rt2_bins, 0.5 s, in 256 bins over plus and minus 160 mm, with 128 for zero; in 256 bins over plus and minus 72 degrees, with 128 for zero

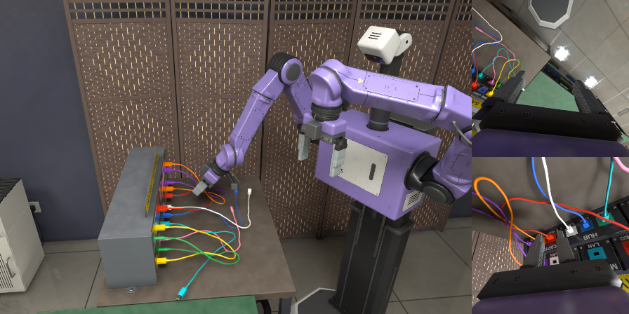R 496 -396 114, 37 -49 -79, 80 59 1, 27. L 418 76 409, 0 0 -100, 0 100 0, 94. Camera 1051 575 821, -53 -71 -46, -81 59 1

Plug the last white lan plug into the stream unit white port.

0 57 145 122 128 128 70 183 128 128 128 128 128 128 0
